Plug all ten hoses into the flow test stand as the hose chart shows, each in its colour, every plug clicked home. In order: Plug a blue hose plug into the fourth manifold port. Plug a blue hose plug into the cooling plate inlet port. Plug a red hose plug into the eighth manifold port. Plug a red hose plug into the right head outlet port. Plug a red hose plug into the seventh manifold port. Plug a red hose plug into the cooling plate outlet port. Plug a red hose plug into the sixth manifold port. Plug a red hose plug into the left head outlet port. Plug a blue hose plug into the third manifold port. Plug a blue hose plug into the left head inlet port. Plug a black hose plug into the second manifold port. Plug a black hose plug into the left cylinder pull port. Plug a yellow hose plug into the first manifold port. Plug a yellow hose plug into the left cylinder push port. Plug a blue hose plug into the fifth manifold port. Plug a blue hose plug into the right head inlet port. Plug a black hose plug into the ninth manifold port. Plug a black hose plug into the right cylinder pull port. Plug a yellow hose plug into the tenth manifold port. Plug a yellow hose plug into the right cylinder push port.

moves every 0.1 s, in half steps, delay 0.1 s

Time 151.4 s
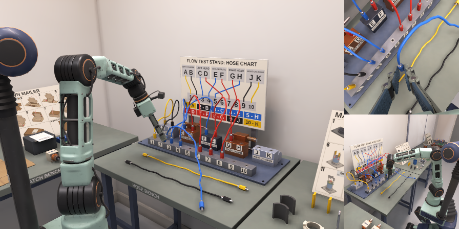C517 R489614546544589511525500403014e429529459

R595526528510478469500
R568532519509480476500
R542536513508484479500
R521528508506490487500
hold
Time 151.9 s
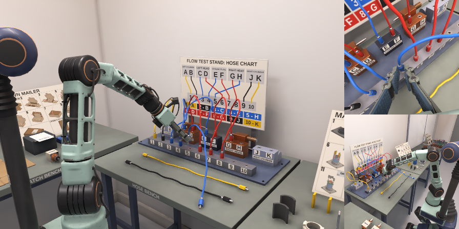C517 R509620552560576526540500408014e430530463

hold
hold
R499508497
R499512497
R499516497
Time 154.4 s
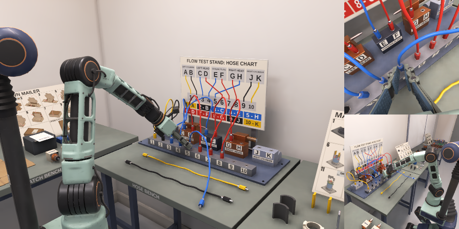C517 R509628552561574528541500409015e429532467

hold
R499498497
R485480489499498502500
R473460474497496505524
R472448442490492515500
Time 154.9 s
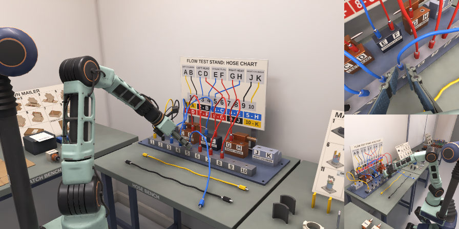C517 R508627551561574528542500409022e429531464

R480450415484486525500
R493456399479480534500
R501468394475476539500
R510476390470472544500
R516478382465470545500
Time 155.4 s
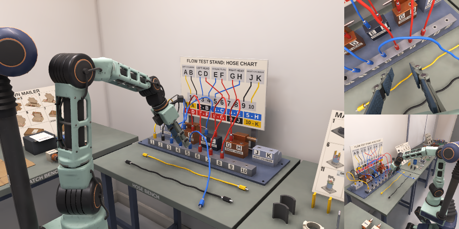C517 R504614529537590523555499417046e432526442

R518486378463470545500
R521494377461470541500
R525502377458470538500
R529512374455472534500
R530524377454474531500e551528579
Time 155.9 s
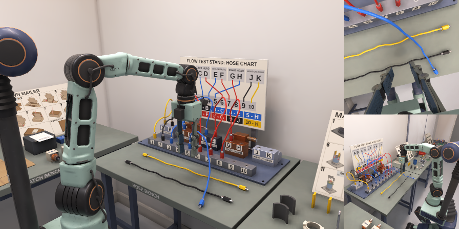C517 R510611493493599491579500439046e441529456

R531530379456474528500e551532575
R527536396459474525500
R523542414462478520500
R516546443470482512500
R509544471479488508500
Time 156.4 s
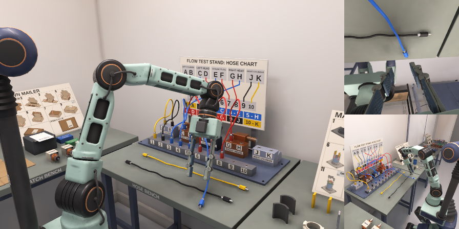C517 R516620467478587456590501457046e451536469

R504530486487492505500
hold
hold
hold
R504524502490496502476
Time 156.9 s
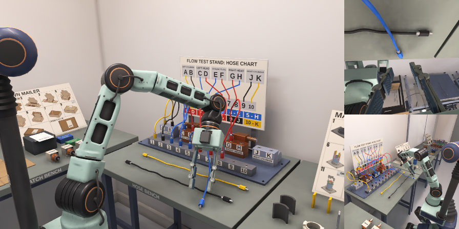C517 R517626462478581446593501463046e454539475

R507544503481492507500
R506548507484492506500
R504538502
R500528500
R500520500
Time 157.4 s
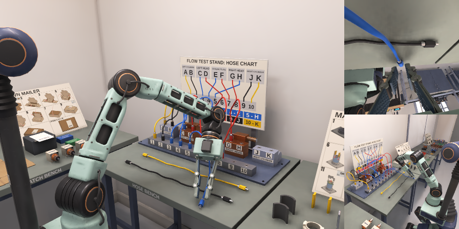C517 R518635463478574437594500467022e458546483

R500512500
R500506500
hold
R500500500500500500477
hold
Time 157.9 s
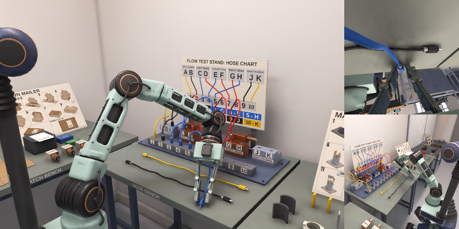C517 R518638463478574437594500467022e459547484

hold
hold
hold
hold
hold
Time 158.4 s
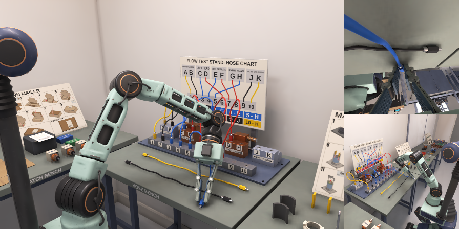C517 R518638463478574437594500467014e459547484

hold
R503474504508500497500
R513446510516498494500
R535432530531496490500
R560438555544494487500
R579446571554492484500
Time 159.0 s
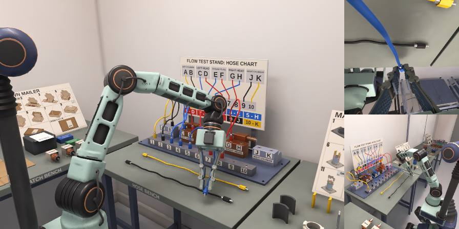C517 R524627468484585451595500469014e456541476

R589458578560490482500
R592468581560490482500
R593472588561490483500
R588476595562492485500e535508481
R580480602561492487500
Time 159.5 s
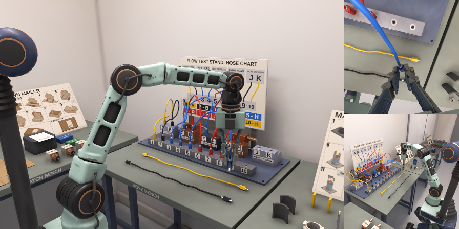C517 R548616491500600503598501478014e462539466

R569488610557492487500
R559494619557492487500
R548498622552492489500
R538502620546494491500
R530504609537496493500
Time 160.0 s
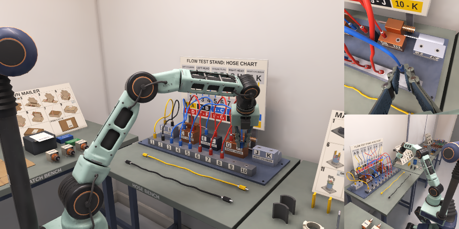C517 R564613522507586551599500486014e474544464

R522502593529498496500
R514502573519498498500
R507504554512500499500
R503504530504500500500
hold
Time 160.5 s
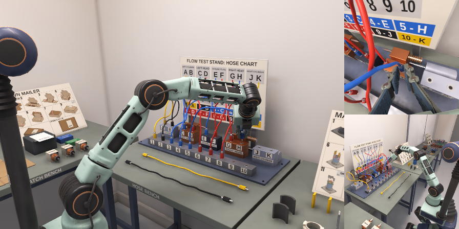C517 R569614542508574566599500488014e481550467

hold
hold
hold
R499506502499500497500
R498512504497500496500
R499514502499500497500e493500510
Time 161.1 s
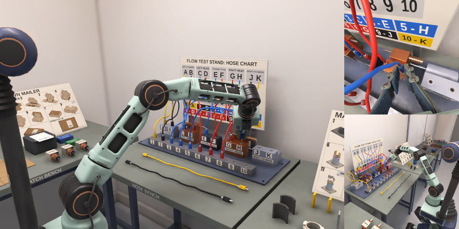C517 R569615543509575566599499488014e480551468

R500516500e497502507
R500516500
R500518500
R500526500
R500536500
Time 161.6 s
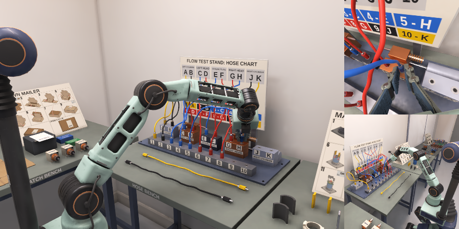C517 R569618543510574567599498488014e480551468

R500544500
R499552502
R499544502
R499542502
R499526502
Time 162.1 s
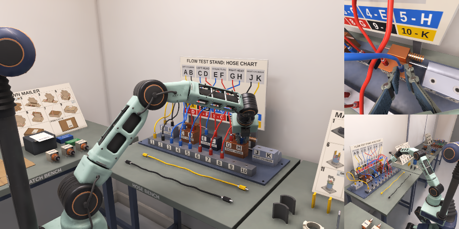C517 R569620543511572569599497488014e481551468

R499508502
R499498502
R500492500
R500496500
R500500500
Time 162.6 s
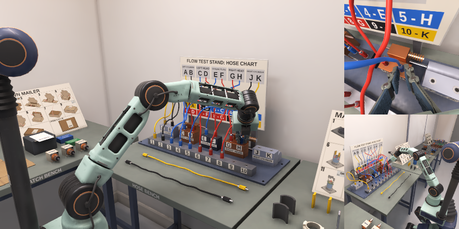C517 R569620543509575566599498488014e481551468

hold
hold
R500500500500500500510
R500500500500500500508
hold
hold
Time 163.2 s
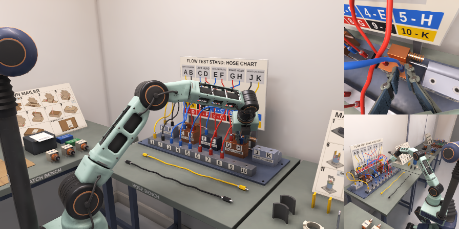C517 R569620543509575566599498488021e481551468

R498490490
R496472471
R494450448
R490434427
R479432415497500501500
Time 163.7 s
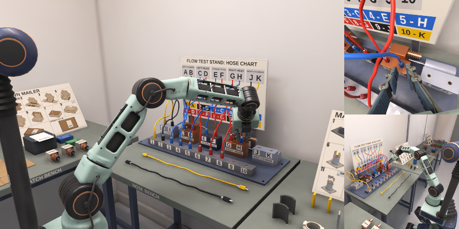C517 R568614537510575566599498488022e478548465

R464436408495498502500
R439448423490492502524
R409460444486490502500
R388468460479486503500
R382476468472482502500
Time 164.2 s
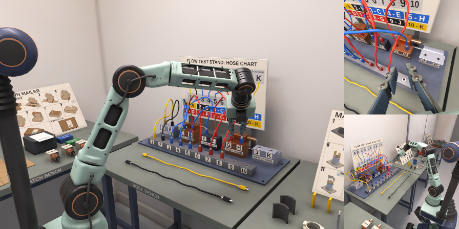C517 R554598516507579561600498492029e463536454

R394492463460476501500
R415512446441464499500
R450532432430458493500
R489546426426456487500
R511554421425454480500
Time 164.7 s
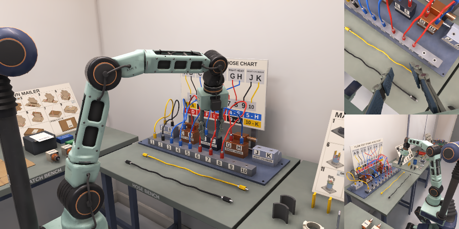C517 R530598502498597523598497519046e449530451

R518558420428454475500
R520558412431454467500
R522556407437454461500
R521554415444458460500
R517556431454462462500
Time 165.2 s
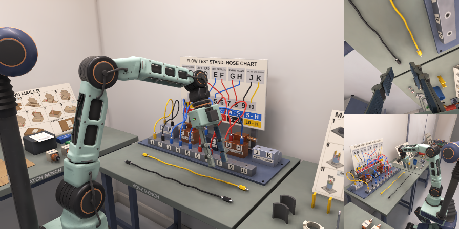C517 R534614478528589464581499559046e444530454

R510556456467470471500
R502550481481480480500
R500538496492490489500
R500518500497496496500
hold
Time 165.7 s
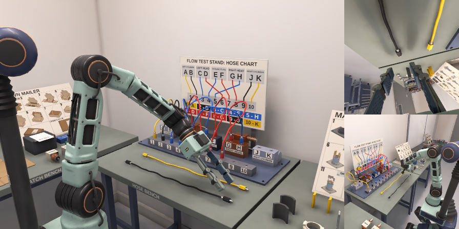C517 R536627466556567452565500576046e441529454

hold
R499520502499500502476e500504518
R498538504
R500542504
R500536500
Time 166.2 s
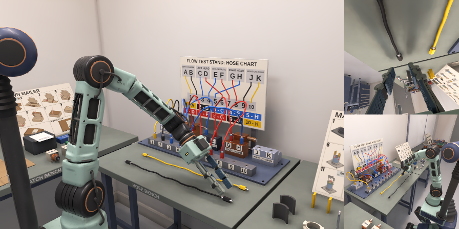C517 R536632467556567452565501576033e442530458

R500528500
R500522500
R500512500
hold
R500502500
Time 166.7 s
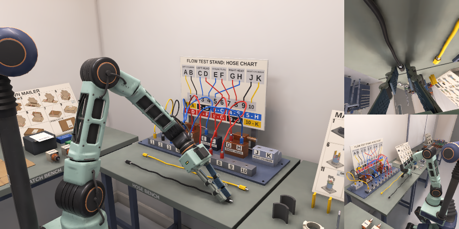C517 R536639467557567452565500576022e445532463

R500502500500500500477
R500500500
hold
hold
hold
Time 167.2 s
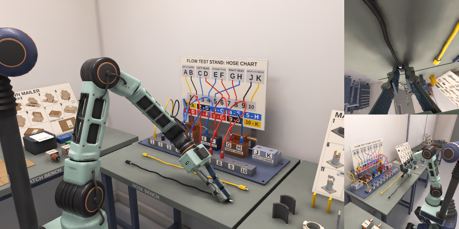C517 R536639467557567452565500576015e445532463

hold
hold
hold
R503474504506504505500
R507446508512514512500
R515432520526530525500
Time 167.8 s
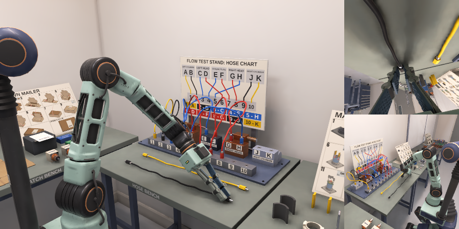C517 R536637467555568452565500576014e444531461

R522434537539544534500
R527442550551550537500
R529456556557552534500
R529466556561552529500
R528470558564552524500
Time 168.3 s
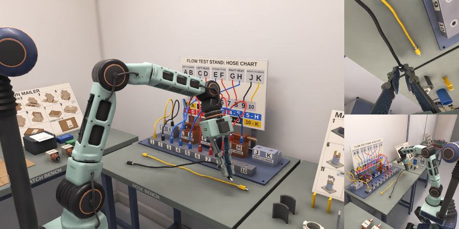C517 R542620478515595471590499544014e455534460

R526476561566552516500
R524480567569554508500
R525488578570554502500
R523498586566552496500
R521514585559546493500
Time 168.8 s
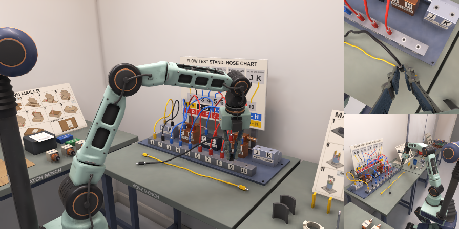C517 R549614496502595531600500496014e463536454

R517526572550540488500
R514536549534530489500
R508536530521520492500
R502526514511510496500
hold
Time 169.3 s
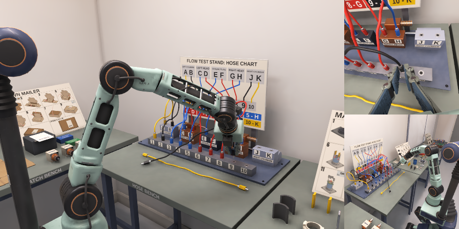C517 R554620513524575561593500464014e459533450

hold
R500502500
hold
hold
hold
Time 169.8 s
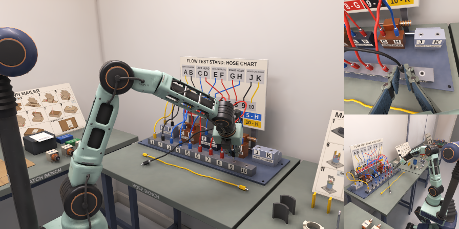C517 R554621514525574562593500463014e459533450

hold
R500504500502500501500
R500510500504500500500
R500514500
R500514500
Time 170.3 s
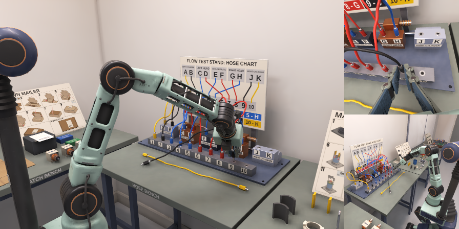C517 R554623514525573563593500463014e459533450

R500516500
R500516500
R498524499
R500536500
R500538500
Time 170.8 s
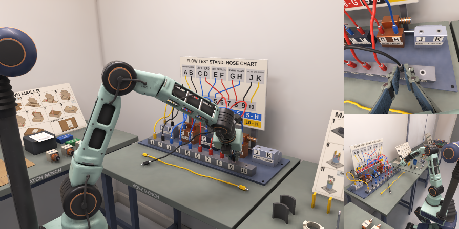C517 R554626514526572564593500463014e461534450

R499540502
hold
R498530499
R498518499
R498506499
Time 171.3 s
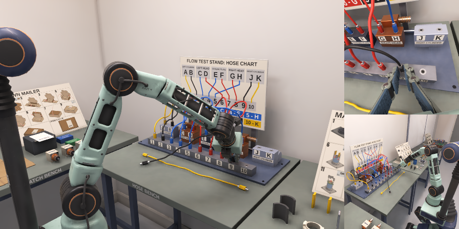C517 R554628514527571565593500463014e462534450

R498498499
R498492499
R498494499
R498498499
R498500499
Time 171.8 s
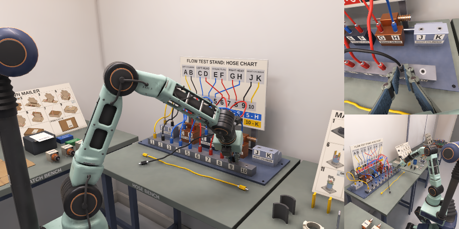C517 R554627514525573563593500463014e461534450

hold
hold
R498500499500500500510
R498500499500500500508
hold
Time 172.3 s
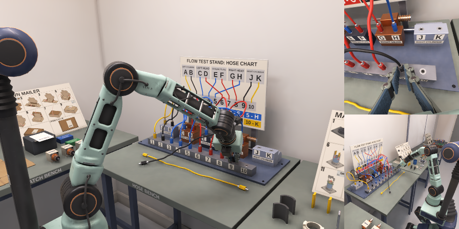C517 R554628514526573563593500462022e461534450

hold
R494488493
R483468476497502501500
R458454471490510506524
R430450484479520512500
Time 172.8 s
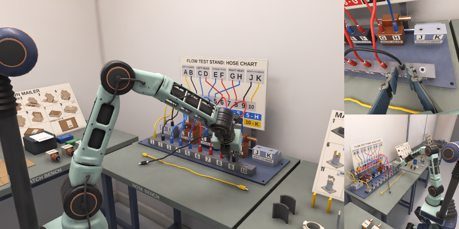C517 R552624511526573563592500462022e458532449

R413454501468526516500
R412464513466530519500
R415474521466530521500
R407480529465534528500
R393480538462540533500
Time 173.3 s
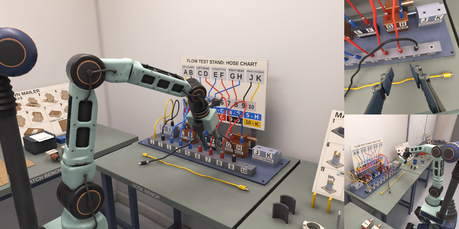C517 R530614512524590535581501441046e439527445

R386486545460544538500
R379494549462544542500
R378504553468544544500
R379512555473542547500
R381522559478540547500
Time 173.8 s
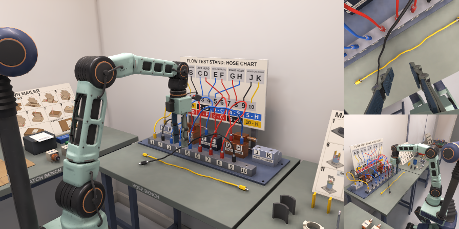C517 R498610524496600498551500414046e444531459

R384530558482538547500
R393536553487536547500
R410542546491532542500
R436544532494526535500
R463546518496520527500
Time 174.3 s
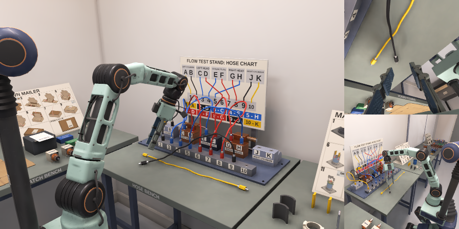C517 R469619538453588491518500402046e451538475

R485536508499514517500
R494518504501506507500
hold
hold
hold
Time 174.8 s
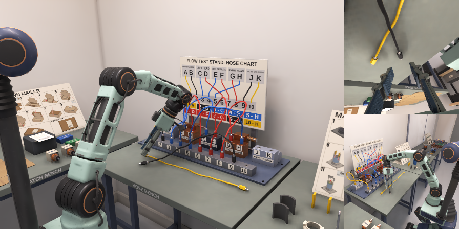C517 R464626541441581495508500400046e454541478

R502520496500500509476
R503540495499502515500
R502544496499502511500
R499536497
R500530500500500500500
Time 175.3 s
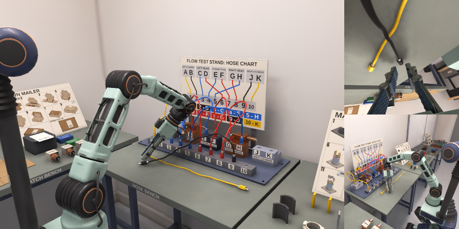C517 R464633540435576496507500400022e458544480

R502522501
R500512500
hold
R500502500
R500500500500500500477
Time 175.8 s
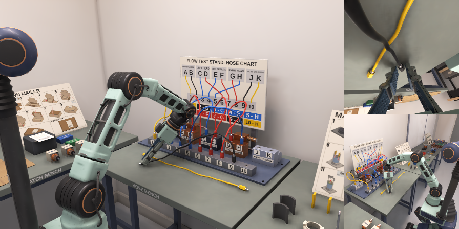C517 R464638540436576496507500400022e459546482

R500500500
hold
hold
hold
hold
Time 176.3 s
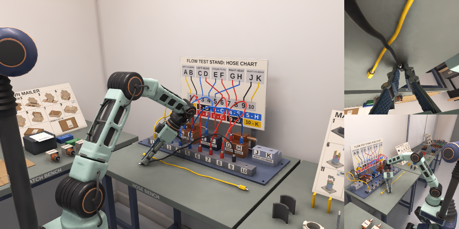C517 R464638540435576495507500400014e460546482

hold
hold
R505472498501496494500
R517446492502490487500
R549438477501484479500
R584448462504480473500
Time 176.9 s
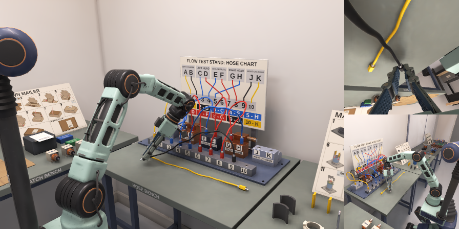C517 R467630538441581493512501401014e457543480

R607462451505478471500
R614474446506478469500
R617482445507478470500
R618484443507478470500
R618486443509478471500
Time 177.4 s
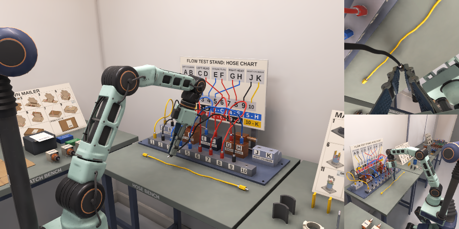C517 R501621523470595490534500406014e458539471

R615486444512478470500
R615486444514478471500
R615486444514478471500
R618486443516478472500
R617486445516478472500
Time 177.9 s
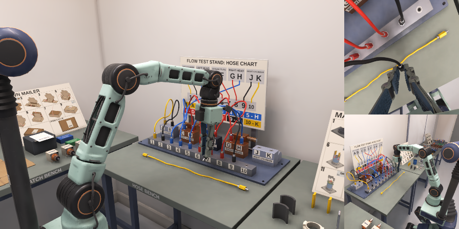C517 R530617509495600498552501414014e459537464

R619488450518476471500
R619490464523474471500
R622492494532468466500
R615498533537464464500
R599500571541464464500
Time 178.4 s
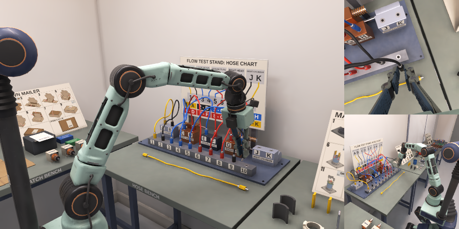C517 R566615502522594527575501434014e468538455

R580500598543464465500e542520487
R558498601537470473500
R543496591528480482500
R530498572519488489500
R520500556512494494500
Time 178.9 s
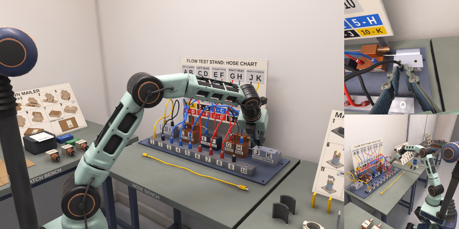C517 R581614524530577556588500453014e478544453

R511500532
hold
R499500502
hold
hold
